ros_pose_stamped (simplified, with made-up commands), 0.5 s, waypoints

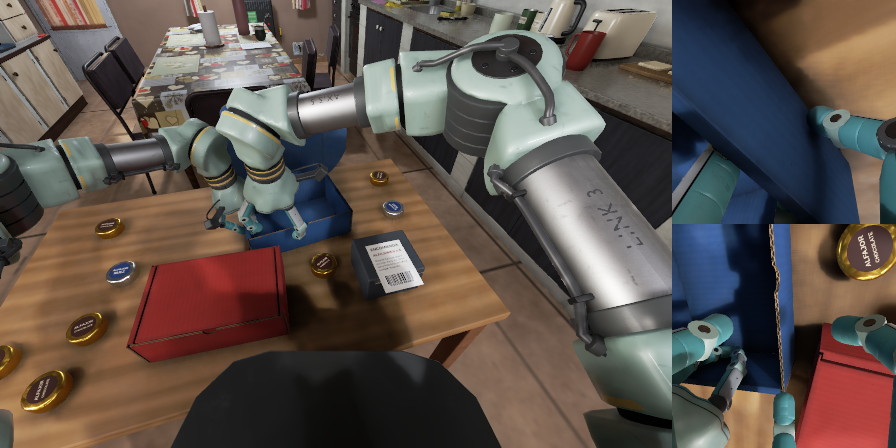R 509 116 123, 23 3 -97, -96 19 -22, 77, tips 0 -48 146, 39 23 146, -39 23 146. L 584 210 28, 7 -17 -98, -29 94 -18, 11, tips 0 27 144, 6 4 148, -5 5 148. Base. Head 0 45. Camera 108 2 517, 70 0 -71, 0 -100 0
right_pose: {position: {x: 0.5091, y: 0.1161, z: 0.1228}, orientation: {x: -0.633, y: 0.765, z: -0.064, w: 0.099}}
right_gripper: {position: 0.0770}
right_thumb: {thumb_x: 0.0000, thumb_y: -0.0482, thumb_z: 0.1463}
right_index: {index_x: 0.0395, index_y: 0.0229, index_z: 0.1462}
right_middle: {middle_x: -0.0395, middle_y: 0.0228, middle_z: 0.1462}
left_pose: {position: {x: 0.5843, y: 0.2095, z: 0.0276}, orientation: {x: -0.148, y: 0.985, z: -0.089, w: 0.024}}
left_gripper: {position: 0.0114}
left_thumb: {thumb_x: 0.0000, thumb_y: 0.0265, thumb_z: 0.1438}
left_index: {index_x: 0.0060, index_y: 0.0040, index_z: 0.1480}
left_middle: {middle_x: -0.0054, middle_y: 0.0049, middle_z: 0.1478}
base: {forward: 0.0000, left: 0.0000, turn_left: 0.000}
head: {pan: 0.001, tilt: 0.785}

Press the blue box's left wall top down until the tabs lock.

right_pose: {position: {x: 0.4843, y: 0.0535, z: 0.1181}, orientation: {x: -0.511, y: 0.857, z: -0.046, w: 0.053}}
right_gripper: {position: 0.0724}
right_thumb: {thumb_x: 0.0000, thumb_y: -0.0458, thumb_z: 0.1466}
right_index: {index_x: 0.0375, index_y: 0.0216, index_z: 0.1466}
right_middle: {middle_x: -0.0375, middle_y: 0.0216, middle_z: 0.1465}
left_pose: {position: {x: 0.5843, y: 0.2170, z: 0.0335}, orientation: {x: -0.165, y: 0.984, z: -0.063, w: 0.011}}
left_gripper: {position: 0.0197}
left_thumb: {thumb_x: 0.0000, thumb_y: 0.0347, thumb_z: 0.1446}
left_index: {index_x: 0.0134, index_y: -0.0024, index_z: 0.1470}
left_middle: {middle_x: -0.0129, middle_y: -0.0019, middle_z: 0.1468}
